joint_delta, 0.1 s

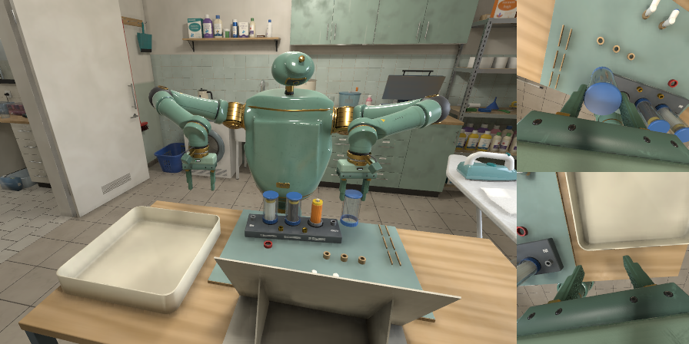R joints 129 56 -126 121 126 -88 75, 409 -265 1048, 3 -1 -100, 16 -99 1, 70. L joints 127 56 -119 122 130 -94 101, 403 254 1063, 1 1 -100, 20 -98 0, 57. Torso joints 354. Base. Camera 1211 116 1479, -90 -19 -40, -21 98 0

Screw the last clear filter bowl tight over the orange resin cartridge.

R500501500500500500500500 L566443493534563516691496 B500500500
